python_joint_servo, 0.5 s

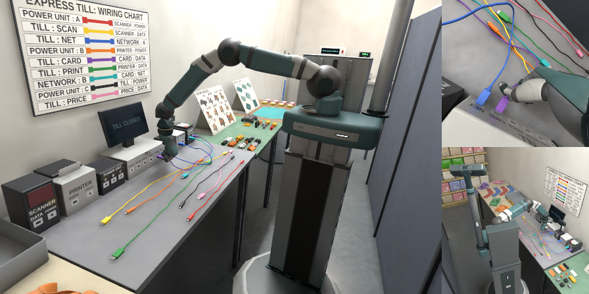R joints 72 70 68 41 -164, 234 -598 839, 3 -60 -80, -4 80 -60, 0, tips 54 53 113, 20 45 119, 5 37 70. Torso joints 752. Base. Camera 1053 212 1343, -79 -49 -36, -54 84 5
arm.servo_j([1.249, 1.225, 1.195, 0.723, -2.865])
arm.gripper.move(0.000)
arm.move_thumb(0.054, 0.053, 0.113)
arm.move_index(0.020, 0.045, 0.119)
arm.move_middle(0.005, 0.037, 0.070)
torso.move(0.752)
base.move(0.000, 0.000, 0.000)

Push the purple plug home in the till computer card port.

arm.servo_j([1.248, 1.245, 1.138, 0.760, -2.864])
arm.move_index(0.021, 0.043, 0.119)
arm.move_middle(0.006, 0.037, 0.071)
